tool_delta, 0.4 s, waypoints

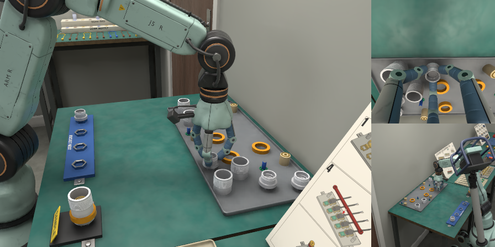R 60 405 610, 0 100 1, 26 -1 97, 27, tips 0 -22 146, 18 10 147, -20 11 147. Base. Camera 444, 0 46 89, 100 0 0

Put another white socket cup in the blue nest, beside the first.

R504500489500500499483t500512494i482490490m517490491 B500500500
